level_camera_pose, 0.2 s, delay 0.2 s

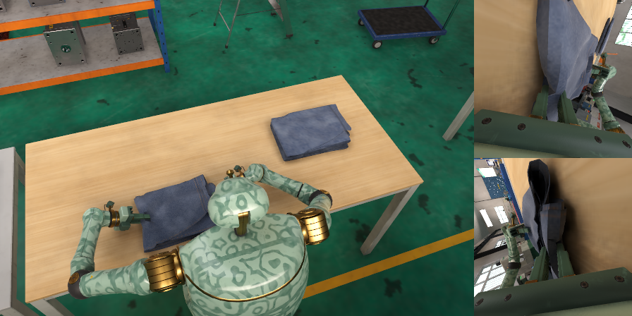R -61 1397 882, -86 42 -30, 39 91 14, 15. L -350 1406 770, 81 50 29, 48 -86 16, 17. Base. Camera 1437, 2 79 62, 100 -2 0
R485849470414542470539591514015 L413852442581550529548414516017 B500500500

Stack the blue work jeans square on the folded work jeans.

R485849471414542470539591514005 L411852442581551529548414516008
